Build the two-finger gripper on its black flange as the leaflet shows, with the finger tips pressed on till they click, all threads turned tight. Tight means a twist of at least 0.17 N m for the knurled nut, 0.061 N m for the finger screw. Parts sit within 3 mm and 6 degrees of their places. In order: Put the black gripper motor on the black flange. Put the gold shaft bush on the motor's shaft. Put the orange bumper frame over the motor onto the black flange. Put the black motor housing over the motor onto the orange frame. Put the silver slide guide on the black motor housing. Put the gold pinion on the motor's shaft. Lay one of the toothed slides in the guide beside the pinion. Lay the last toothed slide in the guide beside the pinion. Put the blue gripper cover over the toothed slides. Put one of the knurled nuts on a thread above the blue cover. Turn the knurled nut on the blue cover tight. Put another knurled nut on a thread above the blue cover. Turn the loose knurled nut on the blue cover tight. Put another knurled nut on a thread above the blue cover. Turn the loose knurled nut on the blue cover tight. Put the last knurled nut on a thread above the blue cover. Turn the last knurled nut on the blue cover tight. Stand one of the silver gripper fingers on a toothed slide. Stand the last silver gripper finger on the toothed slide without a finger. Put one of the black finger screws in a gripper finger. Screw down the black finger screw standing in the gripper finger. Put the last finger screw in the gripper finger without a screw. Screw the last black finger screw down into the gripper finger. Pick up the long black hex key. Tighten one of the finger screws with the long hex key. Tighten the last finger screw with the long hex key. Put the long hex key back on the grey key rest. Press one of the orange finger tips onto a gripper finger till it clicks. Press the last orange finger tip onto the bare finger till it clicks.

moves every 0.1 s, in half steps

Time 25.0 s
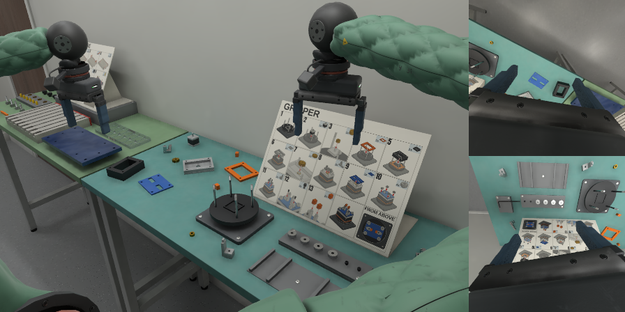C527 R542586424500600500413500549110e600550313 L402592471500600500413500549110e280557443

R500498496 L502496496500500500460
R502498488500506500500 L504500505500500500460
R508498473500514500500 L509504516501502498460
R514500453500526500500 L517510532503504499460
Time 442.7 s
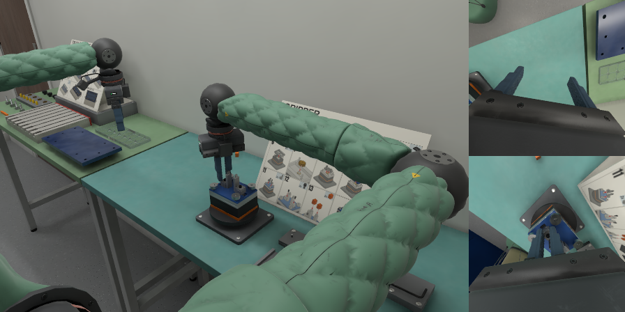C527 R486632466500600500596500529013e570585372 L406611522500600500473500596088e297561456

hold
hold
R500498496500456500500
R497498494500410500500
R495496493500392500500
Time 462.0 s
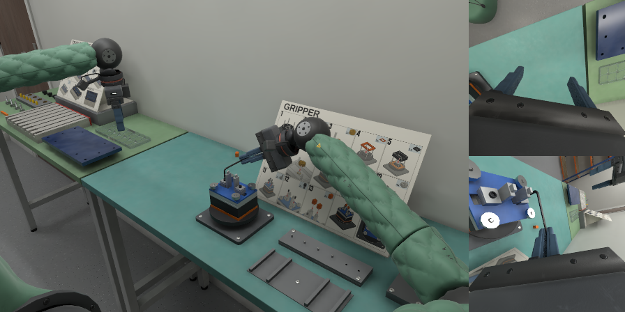C527 R499624479421547539465413536003e581628340 L406611522500600500473500596088e297562456

hold
hold
R502498496
R504498497
R503498499
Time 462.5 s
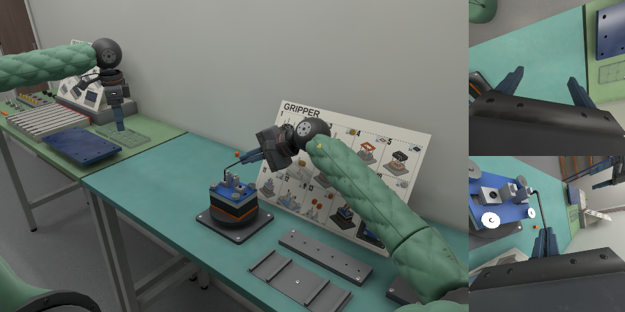C527 R499624479421547539466413536003e581629340 L406611522500600500473500596088e297562456

hold
R498496499
hold
R497496496
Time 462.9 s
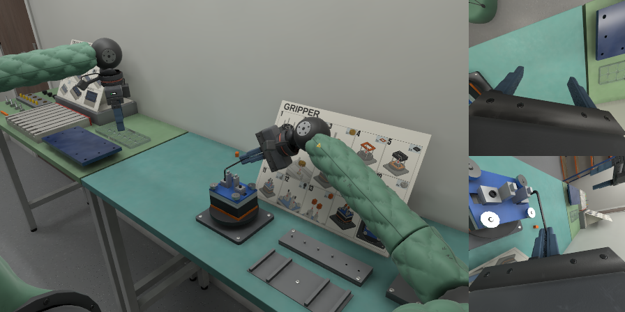C527 R499625479421548539465413536003e581628341 L406611522500600500473500596088e297562456

hold
R500498496
R502500496
hold
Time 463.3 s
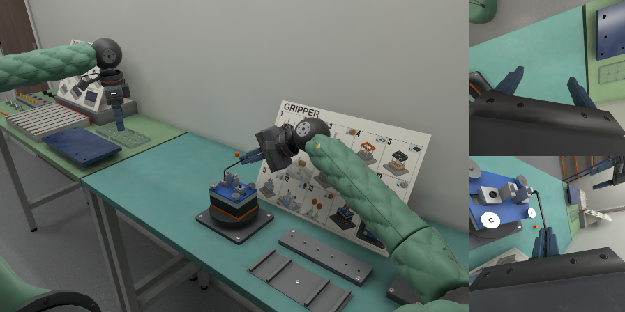C527 R499625479421548539465413535003e581629340 L406611522500600500473500596088e297562456

hold
hold
R503496495500504500500
R504496493500508500500
R507496492500514500500
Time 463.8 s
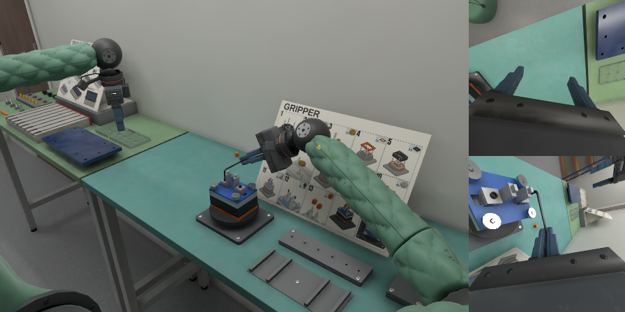C527 R499625478422548541466413537003e582628339 L406611522500600500473500596088e297562456

R509498489500518500500
R508496486500520500500
R510496485500524500500
R511496483501526498500
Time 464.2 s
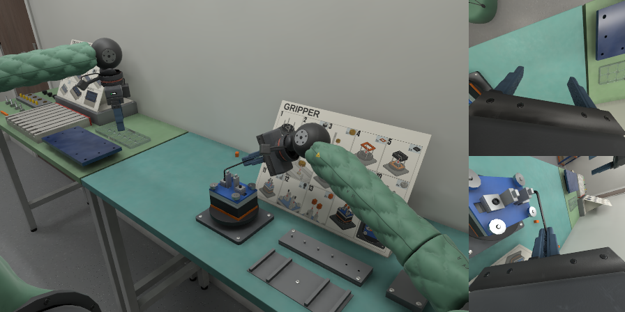C527 R501625477429548551471413541003e586627333 L406611522500600500473500596088e297562456

R510498482500526500500
R508498482500526500500
R508498482498526499500
R506498481498526499500
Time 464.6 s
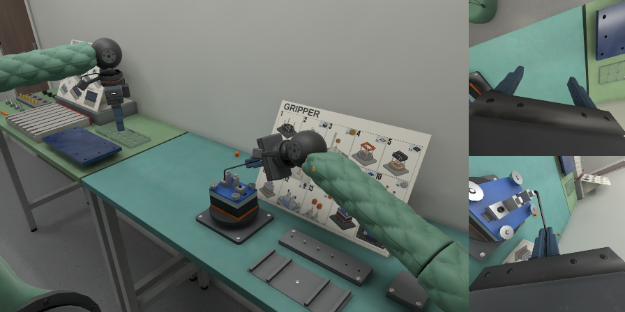C527 R503625473442548566481413546003e590624326 L406611522500600500473500596088e297562456

R506498481500526500500
R506498481500526500500
R504498480497526501500
R504498480497526501500
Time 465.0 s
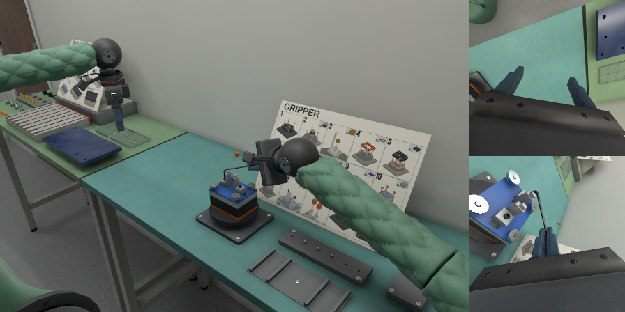C527 R504625470455548575489413548003e591625322 L406611522500600500473500596088e297562456

R502498480500524500500
R501498482500522500500e491518500
R502498485500518500500
R501498487500514500500
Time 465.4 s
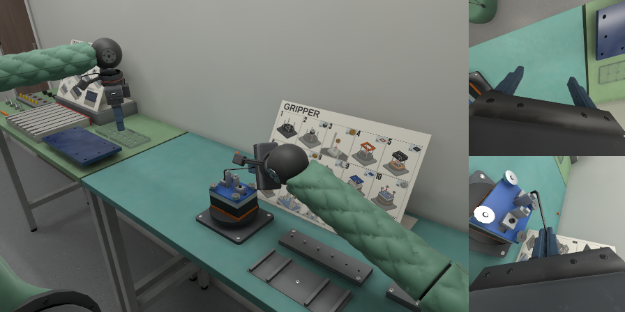C527 R505625467470548583498413550003e590629320 L406611522500600500473500596088e297561456

R501498489499510502500
R499498497499500502500
R498498504500490500500
R500498504500488500500
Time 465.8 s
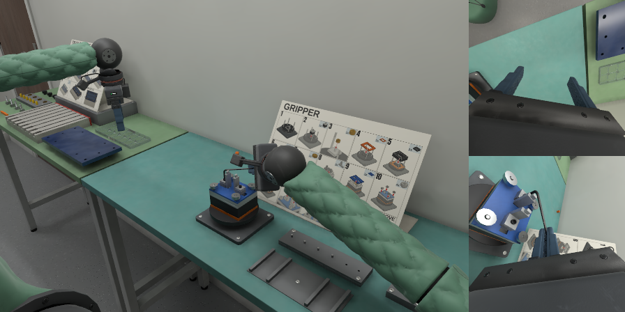C527 R505625467470548583500413550003e590630320 L406611522500600500473500596088e297561456

R500496504500488500500
R500496504500488500500
R500496504500488500500
R501492503
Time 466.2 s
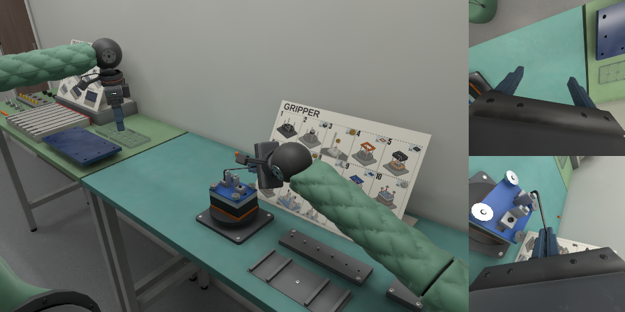C527 R505625468463548580495413550003e591627320 L406611522500600500473500596088e297561456

R501486498
R501474498
R499464497
R499456497
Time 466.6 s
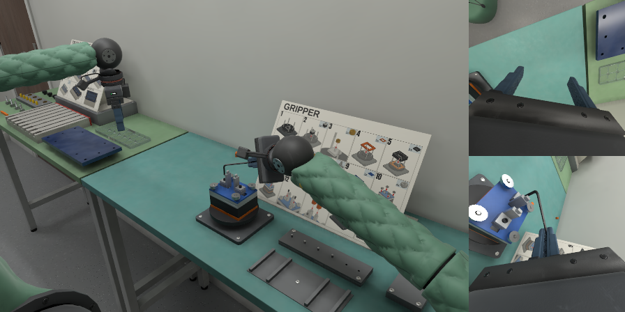C527 R505620469463548579495413550003e591624322 L406611522500600500473500596088e297561456

R498456495500504500500
R493470484496520498500
R486484476495540497500
R483492472496552498500e473530540
